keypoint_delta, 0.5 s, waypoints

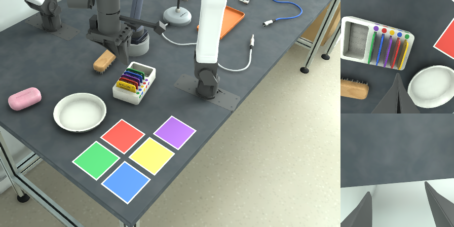R -523 656 773, 1 100 5, 85 2 -52, 75. L -79 649 759, -1 100 -9, -31 -9 -95, 0. Camera 774, 5 75 66, 100 -6 0

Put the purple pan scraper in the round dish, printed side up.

R500500500 L506516500500501497508501515
